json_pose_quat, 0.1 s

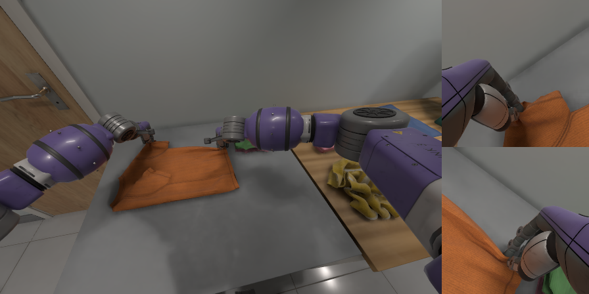R 605 -105 809, 4 0 -100, 100 -1 4, 0, tips 16 45 121, 25 55 125, 4 54 124, -13 50 122. L 679 193 830, 11 0 -99, -99 0 -11, 0, tips 12 -50 120, 19 -56 126, 3 -51 123, -12 -49 122. Base. Head -11 47. Camera 174 -16 1282, 67 -14 -73, -20 -98 0
{"right": {"position": [0.605, -0.105, 0.809], "rotation": [0.013, 0.709, 0.705, 0.015], "gripper": 0.000, "thumb": [0.016, 0.045, 0.121], "index": [0.025, 0.055, 0.125], "middle": [0.004, 0.054, 0.124], "ring": [-0.013, 0.050, 0.122]}, "left": {"position": [0.679, 0.193, 0.830], "rotation": [0.039, -0.705, 0.708, -0.039], "gripper": 0.000, "thumb": [0.012, -0.050, 0.120], "index": [0.019, -0.056, 0.126], "middle": [0.003, -0.051, 0.123], "ring": [-0.012, -0.049, 0.122]}, "base": [0.000, 0.000, 0.000], "head": [-0.199, 0.821]}

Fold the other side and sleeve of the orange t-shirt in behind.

{"right": {"position": [0.602, -0.105, 0.816], "rotation": [0.020, 0.709, 0.705, 0.020], "thumb": [0.019, 0.067, 0.110], "index": [0.020, 0.038, 0.117], "middle": [0.005, 0.046, 0.120]}, "left": {"position": [0.667, 0.192, 0.845], "rotation": [0.057, -0.703, 0.706, -0.058], "thumb": [0.019, -0.069, 0.109], "index": [0.020, -0.036, 0.117], "middle": [0.004, -0.045, 0.120]}, "head": [-0.197, 0.821]}
